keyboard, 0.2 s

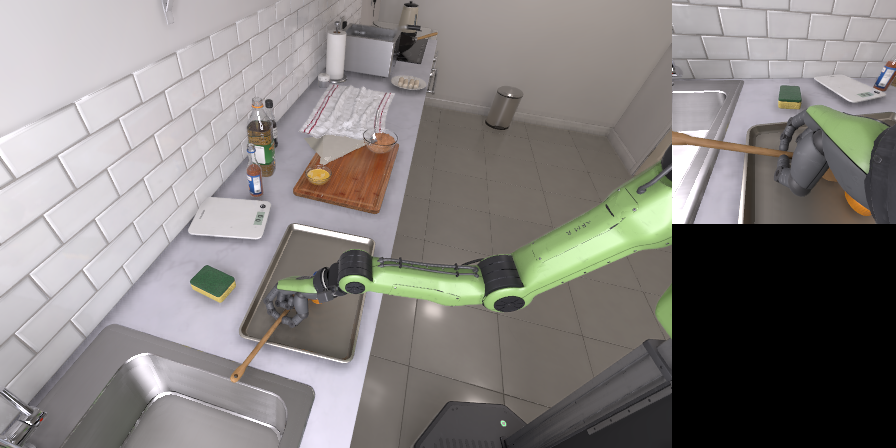R -84 680 395, -33 86 -38, -77 -1 64, 0, tips 18 35 106, 23 54 108, 6 45 62, -10 43 55. Camera 698, 4 69 72, 100 -6 0

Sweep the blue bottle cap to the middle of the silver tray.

> s1
